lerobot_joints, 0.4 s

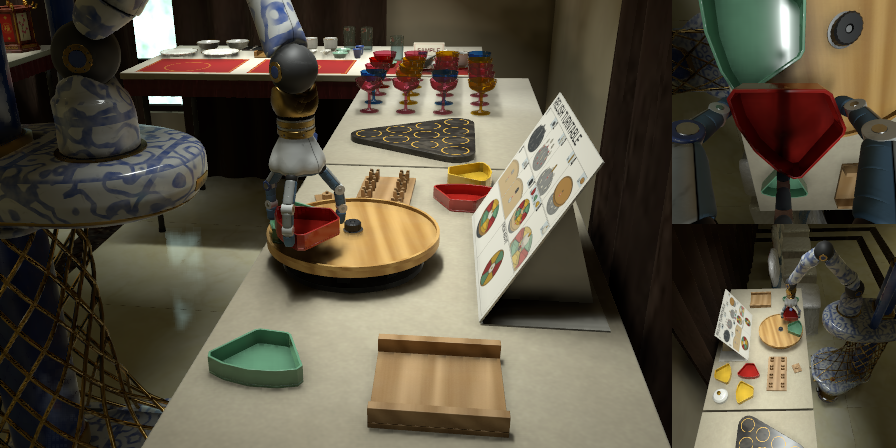R joints -13 35 -28 123 32 30 -7, 434 -73 116, 0 0 -100, 85 -53 0, 116, tips 0 -66 148, 59 33 147, -56 31 147. Torso joints 576. Base. Camera 682 -1132 574, -16 91 -39, 99 16 -2
{"j1.pos": -12.6, "j2.pos": 35.0, "j3.pos": -27.8, "j4.pos": 122.5, "j5.pos": 32.3, "j6.pos": 29.8, "j7.pos": -7.3, "grip.pos": 82, "thumb_x.pos": 0.0, "thumb_y.pos": -65.9, "thumb_z.pos": 147.7, "index_x.pos": 59.2, "index_y.pos": 33.2, "index_z.pos": 147.1, "middle_x.pos": -56.2, "middle_y.pos": 31.3, "middle_z.pos": 147.4, "t1.pos": 576.1, "forward.pos": 0.0, "left.pos": 0.0, "turn_left.pos": 0.0}

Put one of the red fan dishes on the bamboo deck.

{"j1.pos": -34.8, "j2.pos": 38.7, "j3.pos": -38.3, "j4.pos": 122.0, "j5.pos": 44.2, "j6.pos": 34.2, "j7.pos": 38.0, "grip.pos": 71, "thumb_x.pos": 1.0, "thumb_y.pos": -55.9, "thumb_z.pos": 148.7, "index_x.pos": 39.4, "index_y.pos": 22.7, "index_z.pos": 148.7, "middle_x.pos": -38.2, "middle_y.pos": 26.3, "middle_z.pos": 148.4, "t1.pos": 575.7, "forward.pos": 0.0, "left.pos": 0.1, "turn_left.pos": 0.0}
